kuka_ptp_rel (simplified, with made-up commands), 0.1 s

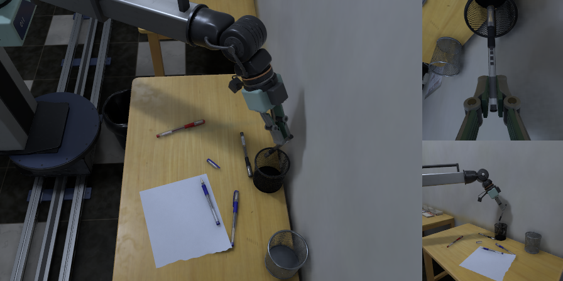R joints 34 96 206 222 -9 -63 15, 871 -585 213, 38 -42 -83, 74 68 0, 8. Torso joints 564. Base. Camera 706 -1044 880, 2 56 -83, 100 -4 -1

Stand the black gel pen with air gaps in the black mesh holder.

PTP_REL {A1 0.00, A2 -1.13, A3 -0.4, A4 -0.5, A5 -0.10, A6 1.12, A7 0.20}
GRIP(0.0)
